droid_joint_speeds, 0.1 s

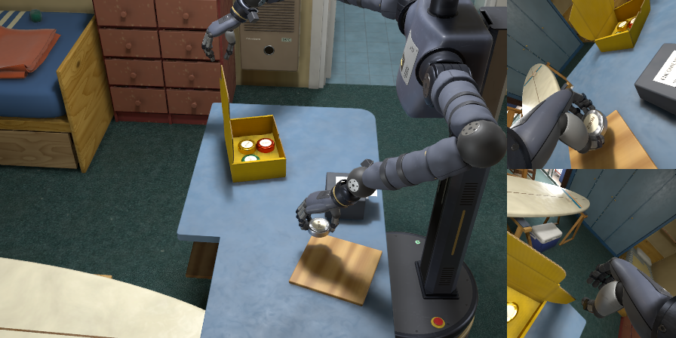R joints 89 40 -80 89 62 -68 42, 668 -170 287, 7 1 -100, 98 16 7, 28, tips 15 26 124, 21 68 125, 4 68 125, -12 69 122, -28 71 109. L joints 2 103 -41 125 58 -15 26, 377 373 89, 0 0 -100, -90 44 0, 51, tips 15 -13 125, 22 -78 126, 4 -80 125, -12 -73 122, -27 -75 109. Torso joints 750. Base. Camera 505 1546 1236, 3 -77 -63, -100 -2 -2

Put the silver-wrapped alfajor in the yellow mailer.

[0.01, 0.00, 0.00, 0.01, 0.00, -0.01, 0.00, 0.72, 0.000, 0.000, 0.000, 0.000, 0.000, 0.000, 0.000, 0.000, 0.000, 0.000, 0.000, 0.000, 0.000, 0.000, 0.000, -0.01, -1.17, 0.93, 0.05, 0.28, -1.39, -0.86, 0.63, 0.000, 0.000, 0.000, 0.000, 0.000, 0.000, 0.000, 0.000, 0.000, 0.000, 0.000, 0.000, 0.000, 0.000, 0.000, -0.004, 0.000, 0.000, 0.00]
